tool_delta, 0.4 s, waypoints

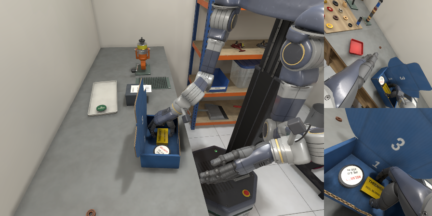R 7 586 566, 0 100 0, -100 0 3, 58, tips 15 10 124, 24 83 125, 7 83 125, -10 40 64, -22 40 58. L 161 400 347, -60 25 76, 60 -48 63, 29, tips 55 -104 74, 27 -143 97, 4 -153 102, -18 -144 97, -40 -123 85. Base. Camera 616, 1 61 79, 100 -1 0

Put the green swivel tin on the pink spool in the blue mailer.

R493497422500500500499t500501500i500500500m500500500r500500502l500500501 L500500500500500500499t500500500i500500500m500500500r500500500 B500500500
